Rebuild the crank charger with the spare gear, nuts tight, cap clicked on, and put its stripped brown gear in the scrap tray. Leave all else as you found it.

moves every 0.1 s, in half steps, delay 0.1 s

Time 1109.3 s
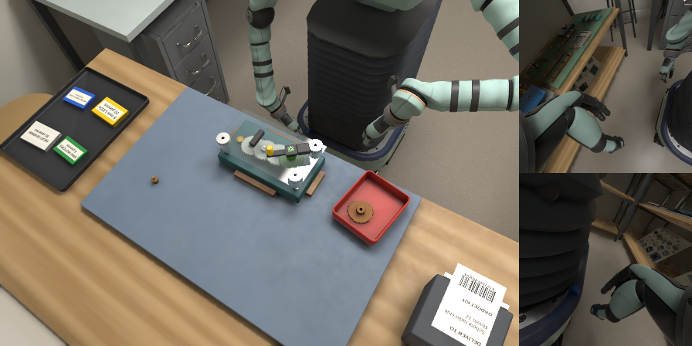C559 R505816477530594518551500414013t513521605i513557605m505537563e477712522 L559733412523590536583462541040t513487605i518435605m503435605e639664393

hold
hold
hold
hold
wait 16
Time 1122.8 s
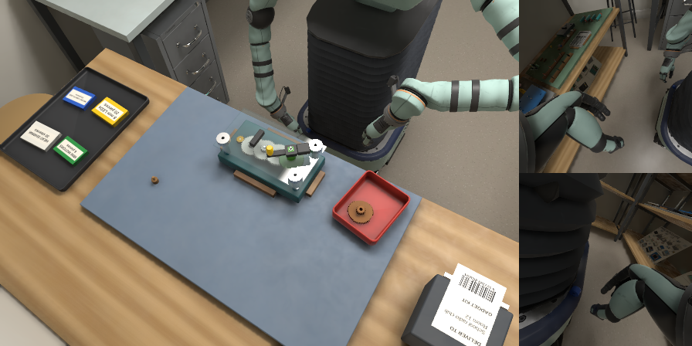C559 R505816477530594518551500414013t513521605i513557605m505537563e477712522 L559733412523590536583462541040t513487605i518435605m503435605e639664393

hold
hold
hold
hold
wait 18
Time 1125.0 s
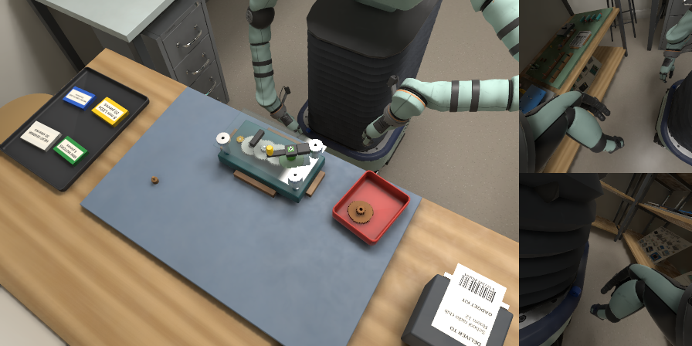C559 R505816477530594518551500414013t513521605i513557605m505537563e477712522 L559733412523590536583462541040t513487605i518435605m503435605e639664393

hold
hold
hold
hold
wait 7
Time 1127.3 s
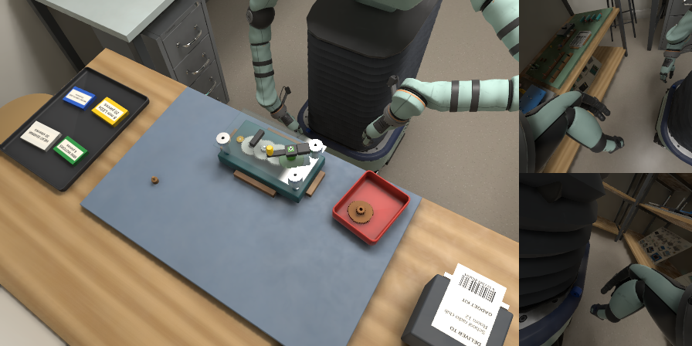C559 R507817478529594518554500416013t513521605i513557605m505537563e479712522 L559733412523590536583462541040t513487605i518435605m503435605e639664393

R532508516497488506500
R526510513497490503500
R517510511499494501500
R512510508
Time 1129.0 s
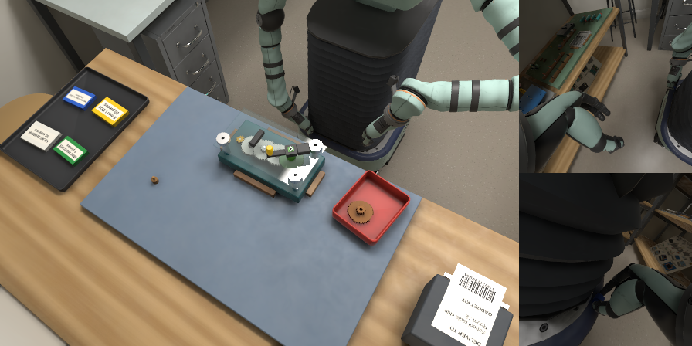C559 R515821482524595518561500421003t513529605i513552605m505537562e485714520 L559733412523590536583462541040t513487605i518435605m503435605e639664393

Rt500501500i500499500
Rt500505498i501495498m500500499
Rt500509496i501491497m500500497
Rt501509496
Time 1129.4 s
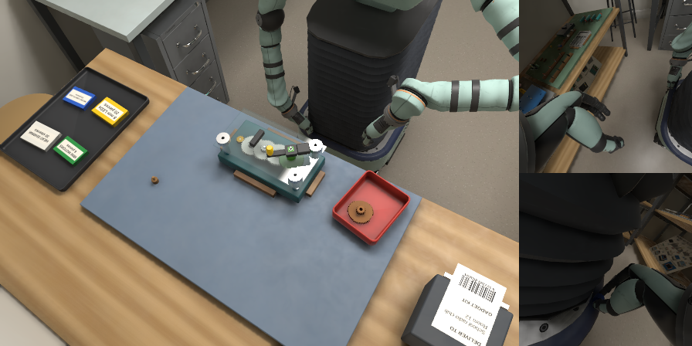C559 R515821482524595518561500421001t513530604i513550605m505537562e485714521 L559733412523590536583462541040t513487605i518435605m503435605e639664393

Rt501510497m500500497
Rm500500497
R500494500i501491497
R500490500t501508497m500500497
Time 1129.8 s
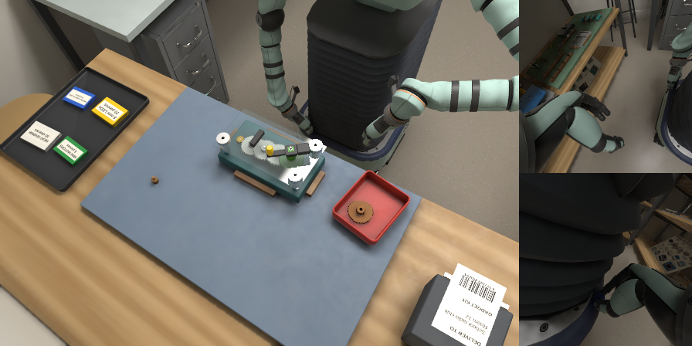C559 R515821482524595518561500421000t513531604i513550605m505537558e485714521 L559733412523590536583462541040t513487605i518435605m503435605e639664393

R500488503
R500490503
Rm500500498
hold
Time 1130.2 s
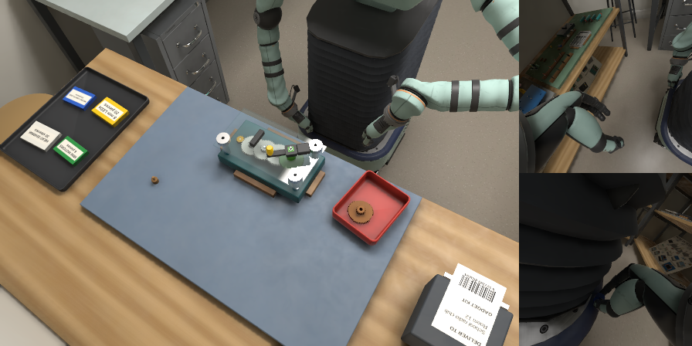C559 R515820482524595518561500421000t513531604i513550605m506537555e483714523 L559733412523590536583462541040t513487605i518435605m503435605e639664393

R501496501
Rm500500498
R500496500
hold
R497496500
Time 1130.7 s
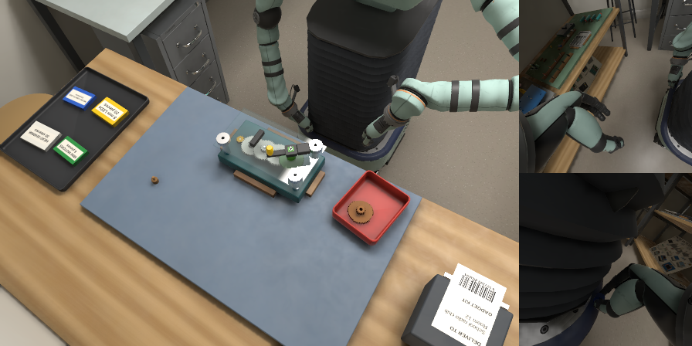C559 R515820482524595518561500421000t513531604i513550605m506537553e483714523 L559733412523590536583462541040t513487605i518435605m503435605e639664393

R487490493
R475480485e469490495
R468474481e457486496
R465468481e453484500
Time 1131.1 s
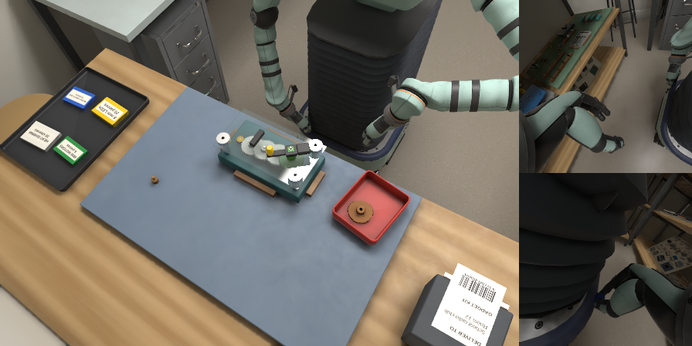C559 R510816479523595518561500421000t513531604i513550605m506537553e477712523 L559733412523590536583462541040t513487605i518435605m503435605e639664393

R462458479497504503500e445478509
R460448479496508504500e435468514
R458434477495508506500
R458424477495508506500
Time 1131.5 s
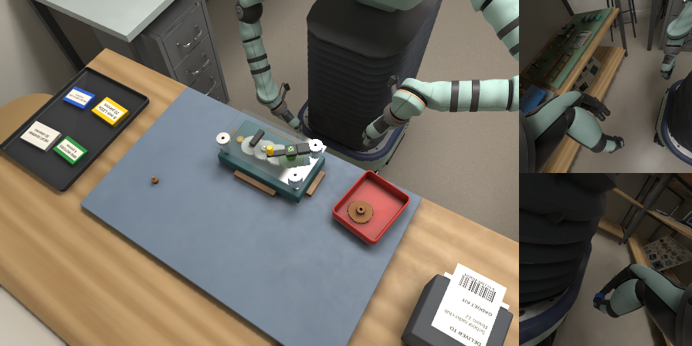C559 R501805474520597515557501418000t513531604i513550605m506537553e461704525 L559733412523590536583462541040t513487605i518435605m503435605e639664393

R464426480496508504500
R468432481497506503500
R473430483497506503500e443446485
R474420481497508503500e470466541
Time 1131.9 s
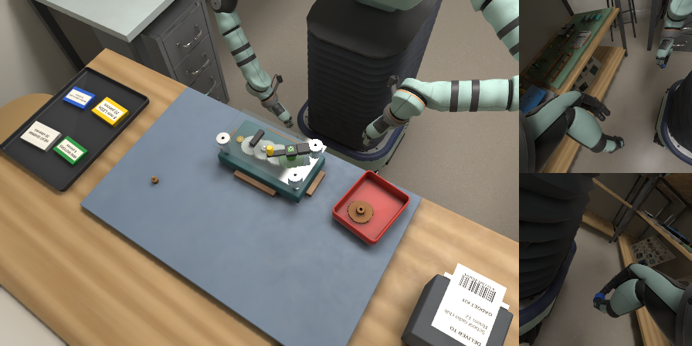C559 R494792470518598512553500415000t513531604i513550605m506537553e445691521 L559733412523590536583462541040t513487605i518435605m503435605e639664393

R472410480496508504500e485474568
R471402481496508507500
R474398481496508507500
R477398484496510507500
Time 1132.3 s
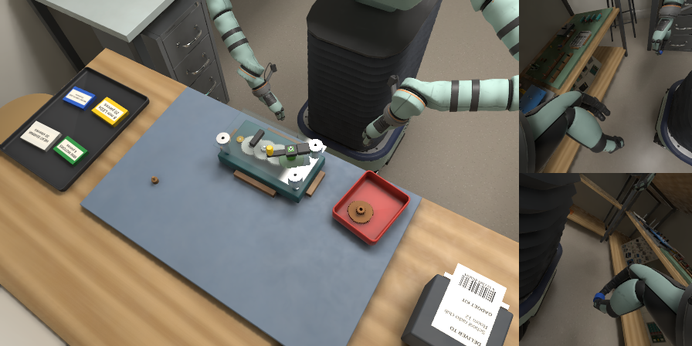C559 R487772466514599508548501412000t513531604i513550605m506537553e442684535 L559733412523590536583462541040t513487605i518435605m503435605e639664393

R480398487496510507500
R480398487496508507500
R480398484496508507500
R481398485496508507500
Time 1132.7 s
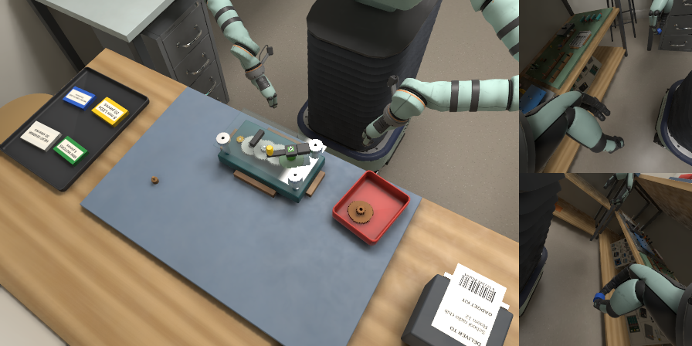C559 R482747462508600504541500409000t513531604i513550605m506537553e437675541 L559733412523590536583462541040t513487605i518435605m503435605e639664393

R481402485497508506500
R483412486497508506500t502508498m500501499
R485426489496508507500
R490448493497510509500
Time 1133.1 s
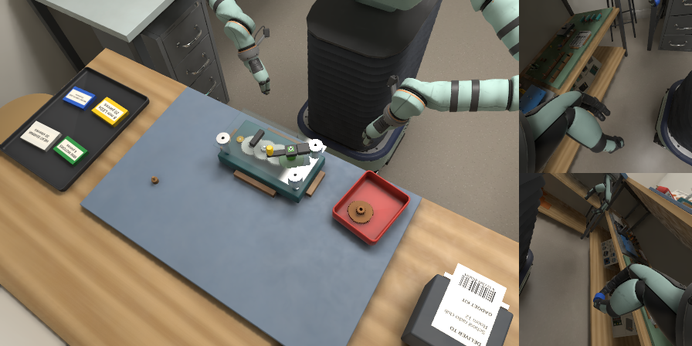C559 R478728459503600501535500406001t513531604i513550605m506538552e433665542 L559733412523590536583462540040t513487605i518435605m503435605e639664393

R494468497499508507500
R499484499
R500494500
hold
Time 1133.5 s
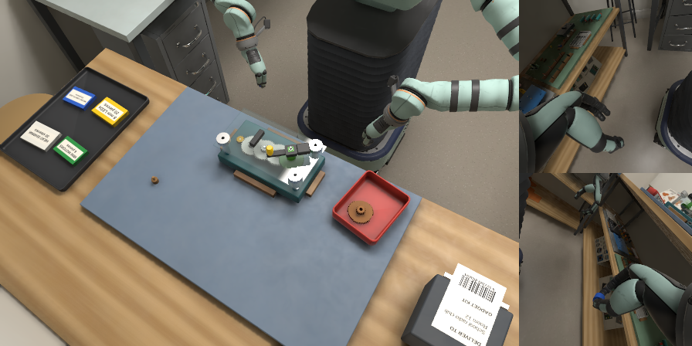C559 R477724458500600501532501405001t514531604i513550605m506538552e432663542 L559733412523590536583462541040t513487605i518435605m503435605e639664393

hold
R501496501 L501494501
R501488501e503494503 L501486501e500492503
R501476501497500500500e506480503 L500476500499500501500e499482507
R500464503e507468504 L500466500e499470510
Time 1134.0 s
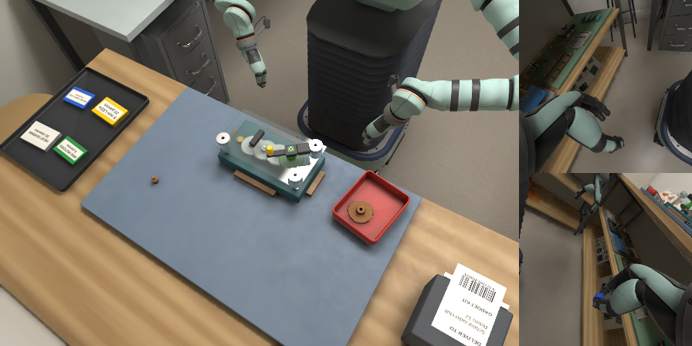C559 R477722458500600500532500405001t514531604i513550605m506538552e433661542 L559731412523590536583463541040t513487605i518435605m503435605e639662394

R500458503e509462503 L500460503e498462511
R501450501e508456500 L501452501e499454513
R500446500e507452501 L501446501e500450511
R500450500e507454501 L501450501e499452510
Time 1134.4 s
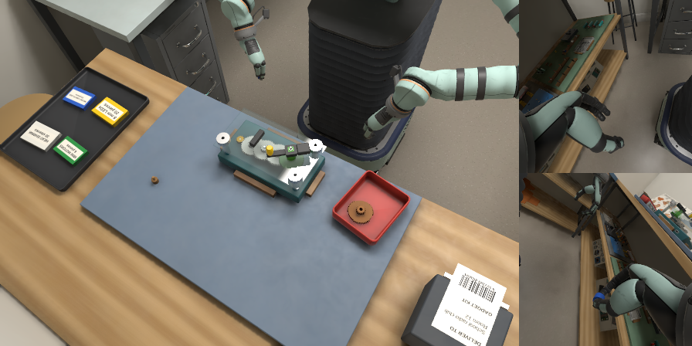C559 R477711458500600499532499405001t514531604i513550605m506538552e435651543 L559720412523591536584463541040t513487605i518435605m503435605e639651396

R501456501499500501500e508458500 L501456501497500500500e498456511
R501460501e508460500 L501458501e498460511
R501462501e508462500 L501462501500500500500e498462511
R500458503e508460500 L501460501e498460511
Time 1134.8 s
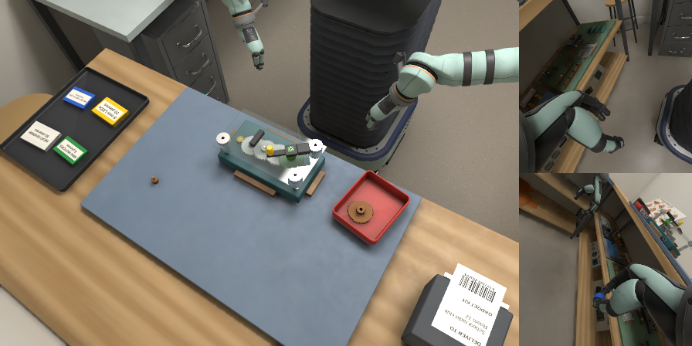C559 R477702458500600499532499405001t514531604i513550605m506538552e437641544 L559711412523591535584463541040t513487605i518435605m503435605e640642399

R501456501e507458501 L501456501e499458510
R501460501e508460500 L500460500e497460509
R501462501e508462500 L500462500e496462510
R499460501e508460500 L501460501e497460509
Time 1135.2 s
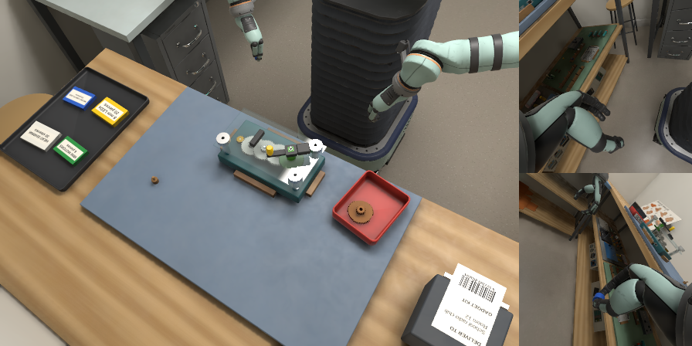C559 R477694458500600499532499405001t514531604i513550605m506538552e438632545 L559703412523591535584463541040t513487605i518435605m503435605e639632401

R501456501e507458498 L500458503e497458509
R501458501e507458498 L501458501e497458509
R501460501e507460498 L501458501e497460509
R501460501e507462498 L501460501e497462509
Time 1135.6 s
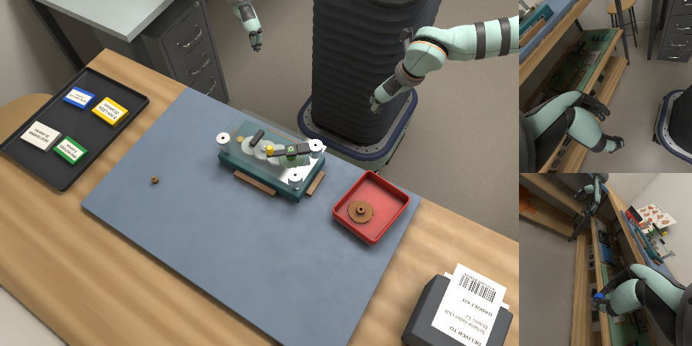C559 R477685458500600499532499405001t514531604i513550605m506538552e440622545 L559694412523591535584463541040t513487605i518435605m503435605e639623403

R501460501503500500500e507460498 L501460501e496460507
R501458501e507458498 L501458501e496458507
R500458503e506456500 L501458501501500499500e496458507
R500460503t500508497e506458500 L500460503e496460507
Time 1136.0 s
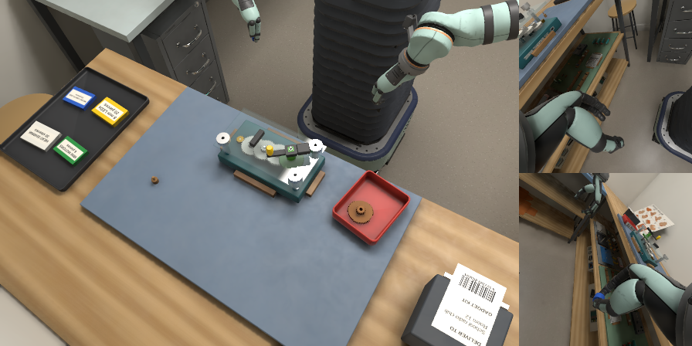C559 R477677458500600500532500405001t514531604i513550605m506538552e441613545 L559686412523591535583463541040t513487605i518435605m503435605e639613405

R501464501e507462498 L501464501e496462507
R501474501e507468498 L501474501e497468509
R501484501e504480498 L501484501e496482504
L500494503
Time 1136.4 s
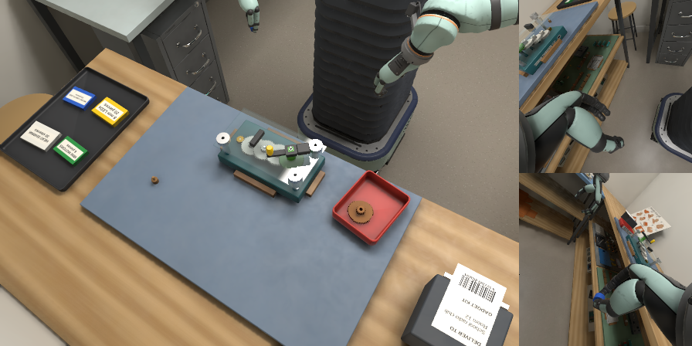C559 R477670458500600500532500405001t513531604i513550605m506538552e442606545 L559679412523590536583463541040t513487605i518435605m503435605e638607406

hold
hold
hold
hold
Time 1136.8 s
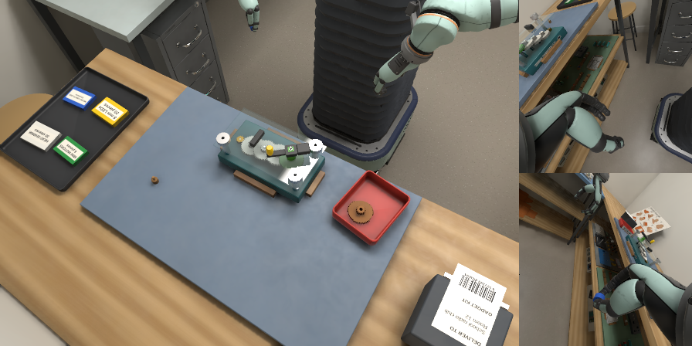C559 R477670458500600500532500405001t513531604i513550605m506538552e442606545 L559680412523590536583462541040t513487605i518435605m503435605e638607406

R501478501 L501480501493500504500
R500456500 L503464500488500510500
R500432497 L501444499485500510500
R498416496 L500426497485500510500
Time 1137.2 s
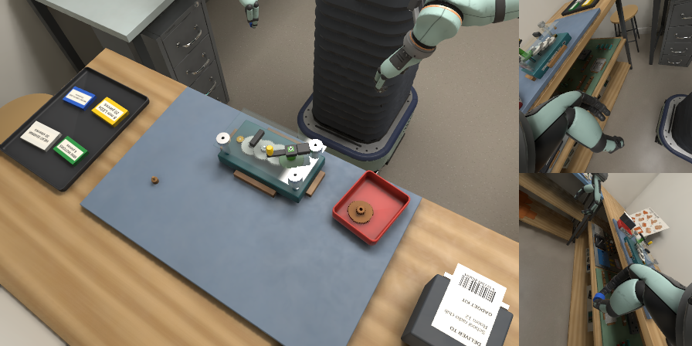C559 R476664458500600500532500405001t513531604i513550605m506538552e440601545 L559675412519593530585469543040t513487605i518435605m503435605e642603406

R498414496 L499418499485500510500
R500420497 L499416499485500510500
R500438497 L498416496485500510500
R500460500 L498416496485500510500
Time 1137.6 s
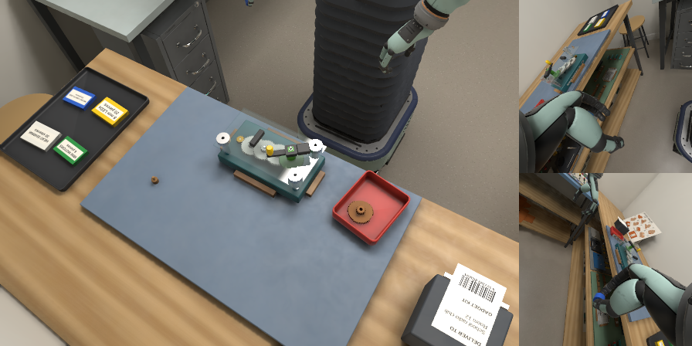C559 R476647457500600500532500405001t513531604i513550605m506538552e438591544 L558657410511598518587482546040t513487605i518435605m503435605e647594406

R500478500 L500424497485500510500
L500436500485500510500
L501454501483500509500
L500468500486500509500
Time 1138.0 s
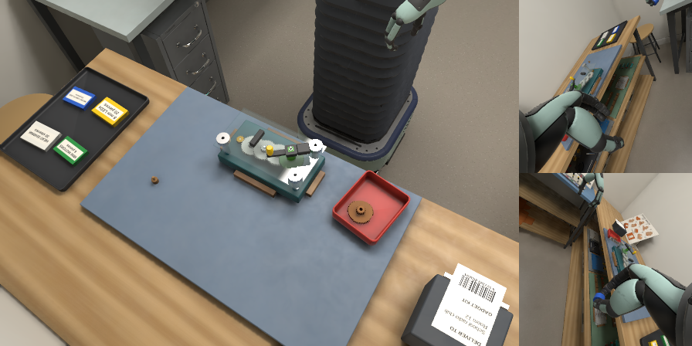C559 R476643456500600500532500405001t513531604i513550605m506538552e438589544 L557641409502600504588496548040t513487605i518435605m503435605e650587406

L501482501492500506500
hold
hold
hold
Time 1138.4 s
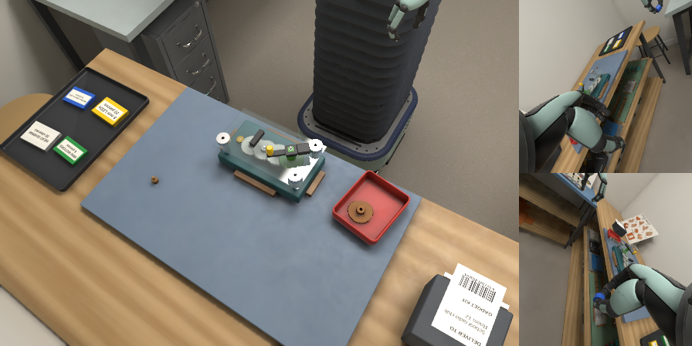C559 R476643456500600500532500405001t513531604i513550605m506538552e438589544 L557639409500600500588500548040t513487605i518435605m503435605e651586407

hold
hold
R502496504 L503498500
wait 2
R501498501
hold
B503501500
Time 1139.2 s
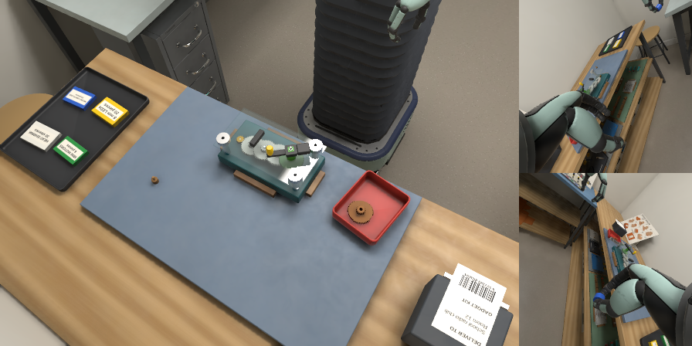C559 R476643457500600500532500405001t513531604i513550605m506538552e438589544 L558639409500600500588500548040t513487605i518435605m503435605e651586407

B510502500
L499498499 B521504500
L497500494 B532507500
B542510501
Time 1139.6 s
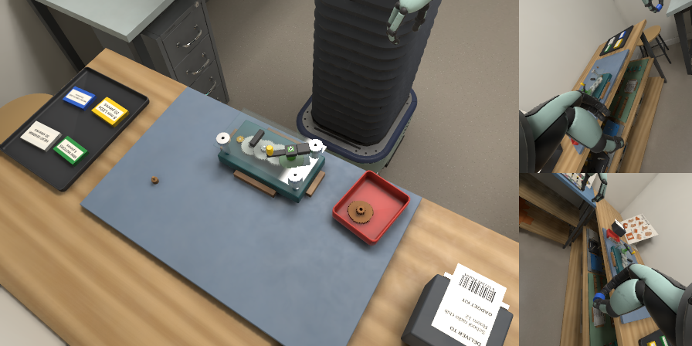C559 R473643450500600499532500405001t513531604i513550605m506538552e434589536 L555639402500600500588501548040t513487605i518435605m503435605e648587398

B550511501
B556512501
B559513501
B561514500
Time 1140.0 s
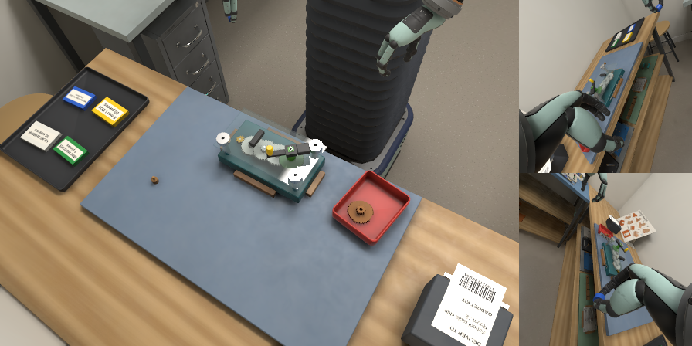C559 R464643424500600500532500405001t513531604i513550605m506538552e426589512 L546640377500600500588500548040t513487605i518435605m503435605e639587375

B562514500
B560513501
B555512501
B549511501
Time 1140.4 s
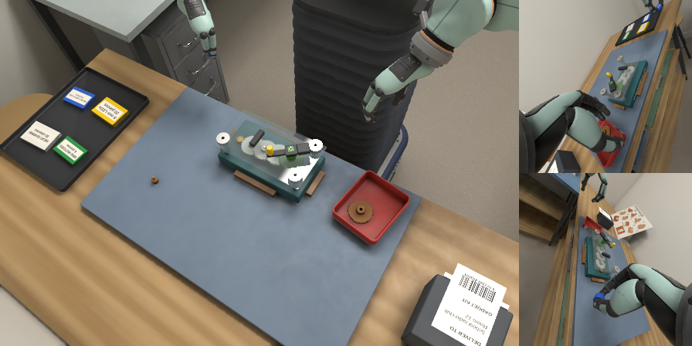C559 R456643402500600500532500405001t513531604i513550605m506538552e416589487 L537640354500600501588500548040t513487605i518435605m503435605e630586350

B541509500
B531507500
B520505500
B509502500
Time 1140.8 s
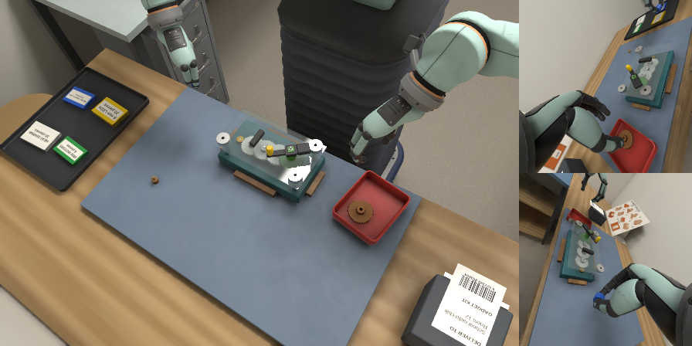C559 R450643385500600500532500405001t513531604i513550605m506538552e411589474 L532640338500600501588500548040t513487605i518435605m503435605e626586337

hold
hold
hold
hold
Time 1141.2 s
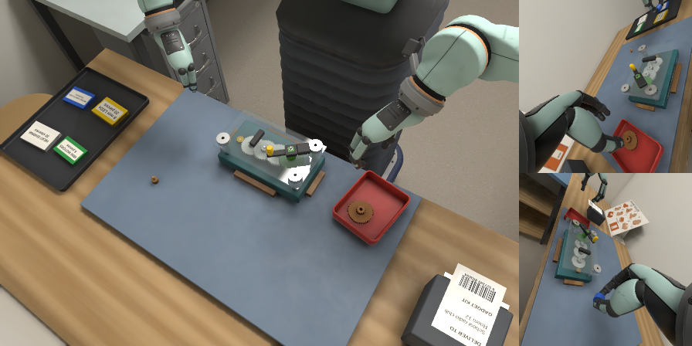C559 R450643386500600500532500405001t513531604i513550605m506538552e411589473 L532639339500600500588500548040t513487605i518435605m503435605e625586336

hold
hold
hold
hold
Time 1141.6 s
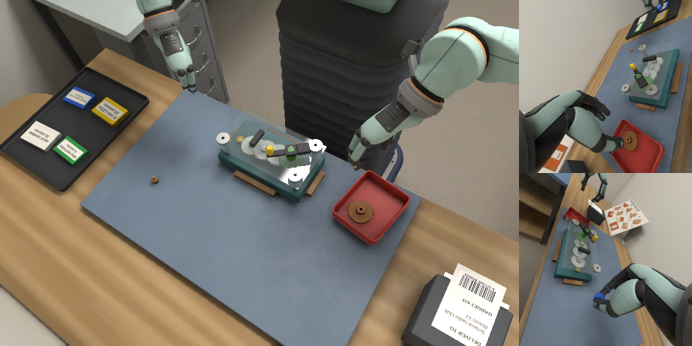C559 R450643385500600500532500405001t513531604i513550605m506538552e411589473 L531639337500600500588500548040t513487605i518435605m503435605e625586336

R496504499497516500500
R488512492496530499500
R487516491493534499500
R487518491494536500500
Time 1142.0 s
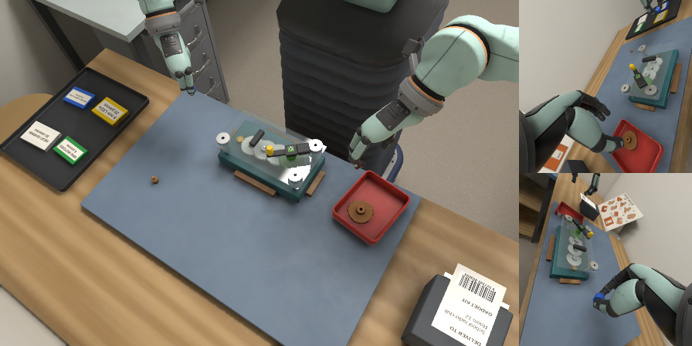C559 R447646383501600497515497401001t513531604i513550605m506538552e412593473 L531639338500600500588500548040t513487605i518435605m503435605e625586336

R490520493494536500500
R490520493493536502500
R490518493493536502500
R490518493493536502500t500508498i502490497
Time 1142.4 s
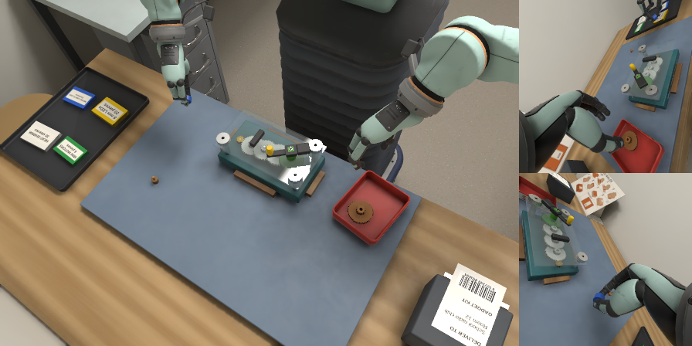C559 R445651381499600493487493401001t513531604i513550605m506538552e414601473 L531639338500600500588500548040t513487605i518435605m503435605e625586336

R490520493494536503500
R490522493494536503500
R490522493494534503500
R490520493496534504500
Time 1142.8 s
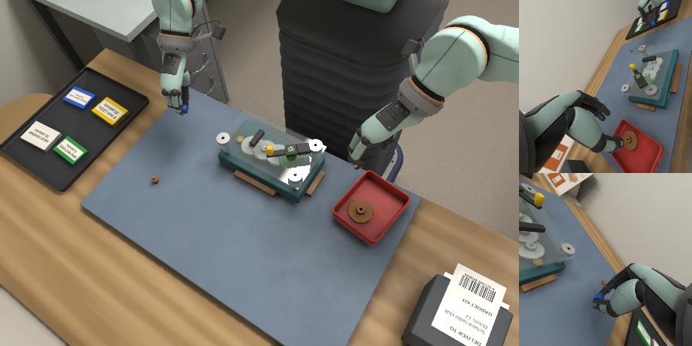C559 R442656379496599489461488409001t513530605i514549605m506538552e418612471 L531639338500600500588500548040t513487605i518435605m503435605e625586336

R491522492496536504500
R493522493494536503500
R491522495496536504500
R493522493496536504500
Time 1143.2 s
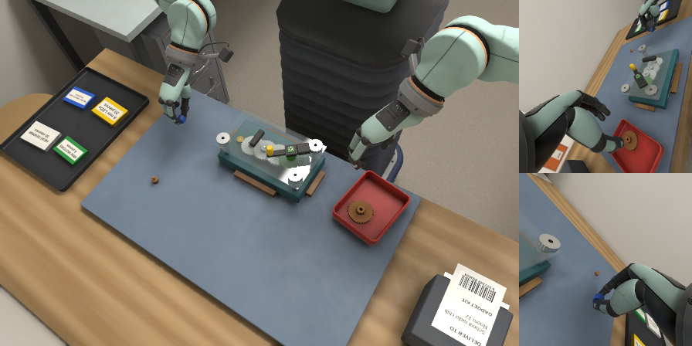C559 R439661377490599488437485424001t512530605i514549605m506538552e424623467 L531639338500600500588500548040t513487605i518435605m503435605e625586336

R493522493496534504500e535542475
R493522493497534506500e535540475
R496524496497532506500e539542476
R499524499497528506500t502509497i500492497e538536480
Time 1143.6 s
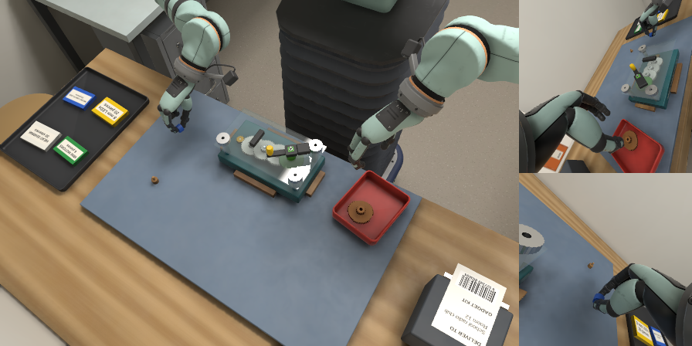C559 R438667375484598489420481443001t512530605i514549605m506538552e432632462 L531639338500600500588500548040t513487605i518435605m503435605e625587336

R500522500497518503500
R499518501
R499510501
hold
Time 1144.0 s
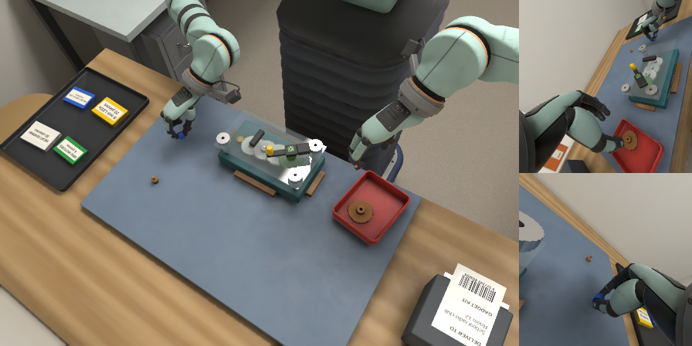C559 R437671375482598489416479450001t513530604i513549605m506538552e436635461 L532639338500600500588500548040t513487605i518435605m503435605e625586336

hold
hold
R501500501
R501504501
R500506503
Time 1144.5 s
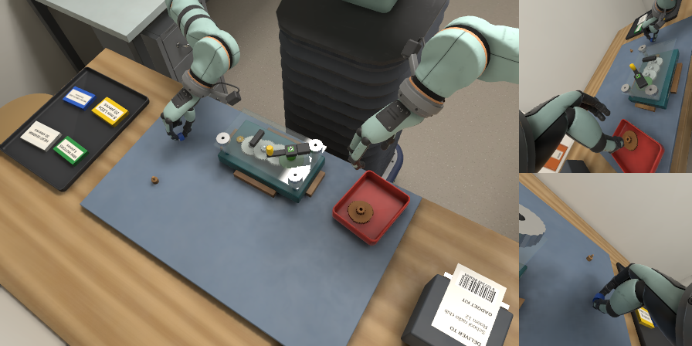C559 R437672375482598489416479449001t513530604i513549605m506538552e436635461 L532639338500600500588500548040t513487605i518435605m503435605e625586336

R500508503
R500506503
hold
hold
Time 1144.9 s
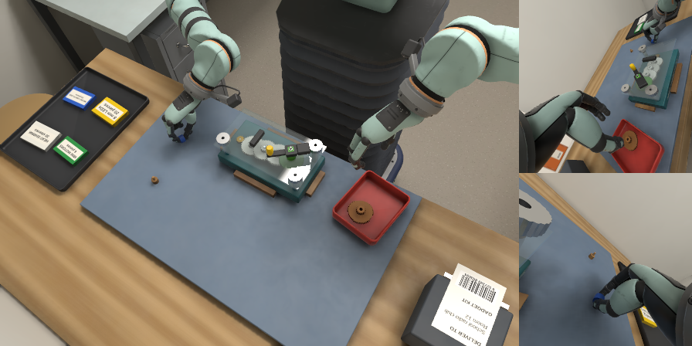C559 R437674375482598489416479449001t513530604i513549605m506538552e436635461 L532639338500600500588500548040t513487605i518435605m503435605e625586336

Rt501506498i501494498
Rt500502499i500498499
Rt500499500i500501500
Rt500499500i500501500
Rt500498500i500502500
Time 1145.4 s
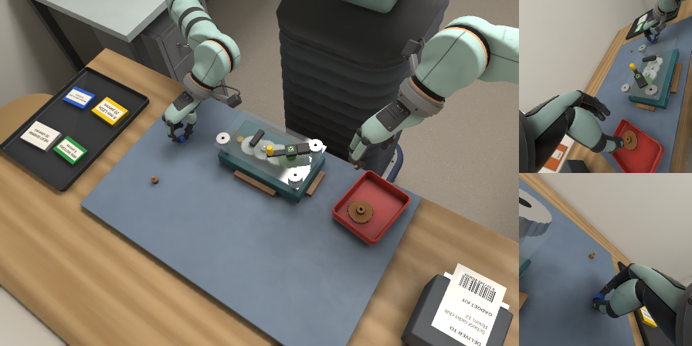C559 R437674375482598489416479449004t513528604i513551605m506538552e436635462 L532639338500600500588500548040t513487605i518435605m503435605e625586336

R501494501t500497500i500502500
R503482503t500493500i500506500m500500501
R506470505t500491500i500507500m500497503
R507466507t500493500m500499505
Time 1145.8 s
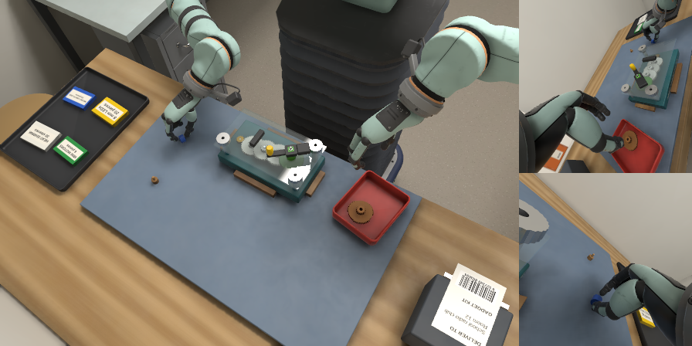C559 R438670376482598489416479449013t513521604i513557605m506536554e436635462 L531639338500600500588500548040t513487605i518435605m503435605e625586336

R506468505500496500500i500504500m500500505e493494499
R503476503503484497500m500500505e473476505
R500484503504470496500m500500505e459460514
R499490504504464496500m500500504e455452518
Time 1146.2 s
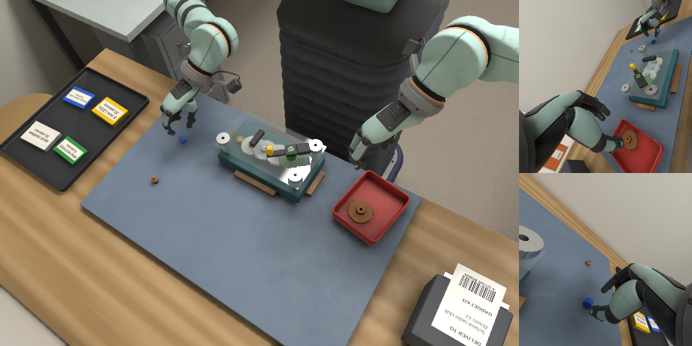C559 R439665376486598489425482436016t513519604i513560605m506536560e431631463 L532639338500600500588500548040t513487605i518435605m503435605e625586336

R499492504504464496500e455450518
R499490501504464496500
R499488501504464496500
R499488501504464496500
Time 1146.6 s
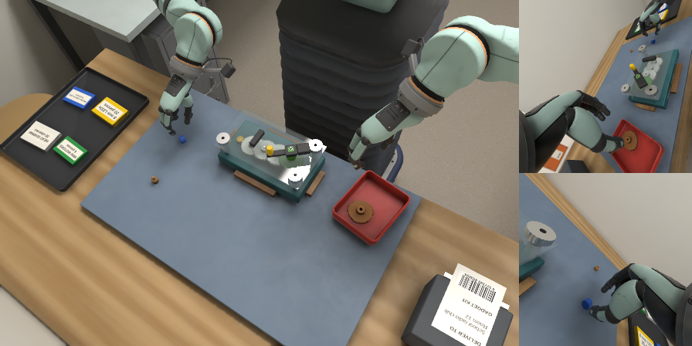C559 R439664376491599489442485420017t513519604i513560605m506537562e423620467 L531639338500600500588500548040t513487605i518435605m503435605e625586336

R500490503504464496500
R501490501505464494500
R500490500507464496500
R499490501506464497500
